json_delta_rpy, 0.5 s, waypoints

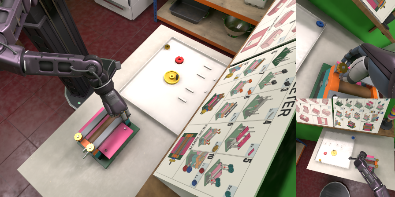R 448 -474 140, 1 0 -100, 75 -66 1, 23, tips 7 21 104, 19 59 106, 4 54 105, -8 36 47, -18 35 43. Base. Camera 632 -746 802, -14 46 -88, 97 22 -4

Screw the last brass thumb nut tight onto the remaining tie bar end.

{"arm": {"position": {"x": 0.9, "y": 1.3, "z": -0.5}, "rotation": {"roll": 0.1, "pitch": 0.3, "yaw": 0.1}, "grip": 0.44, "thumb": {"thumb_x": 5.7, "thumb_y": -5.9, "thumb_z": 1.1}, "index": {"index_x": 1.3, "index_y": 4.4, "index_z": -0.2}, "middle": {"middle_x": 1.5, "middle_y": 9.5, "middle_z": 0.9}, "ring": {"ring_x": 0.1, "ring_y": -2.2, "ring_z": 5.5}, "little": {"little_x": 0.1, "little_y": -1.3, "little_z": 5.2}}, "base": {"forward": 0.0, "left": 0.1, "turn_left": 0.0}}
